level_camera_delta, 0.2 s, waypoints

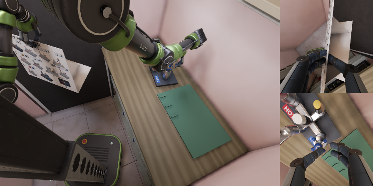R 288 637 691, 0 100 0, 96 0 -27, 15, tips 0 -14 144, 12 18 147, -12 18 146. L -517 473 605, -29 96 -2, 37 13 92, 0, tips 0 7 144, 12 -6 146, -12 -7 146. Base. Camera 1671, 7 82 56, 100 -8 0

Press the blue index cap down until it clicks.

R498513500500500500508t500493502i500501500m500501500 L501499500t500475485i500523486m500523487
